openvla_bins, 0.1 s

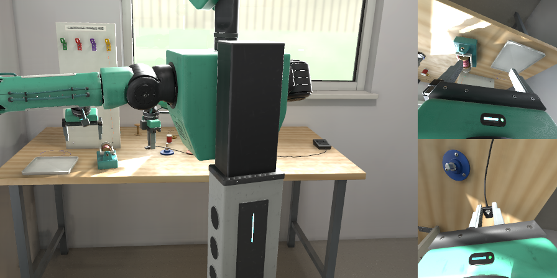R -248 27 1708, -3 95 30, 45 28 -85, 23. L -479 -10 1512, -14 74 66, -97 5 -26, 110. Base. Camera 1375, 2 -96 -29

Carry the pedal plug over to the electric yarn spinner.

128 128 128 128 128 128 0 128 128 128 128 128 128 255 132 138 131
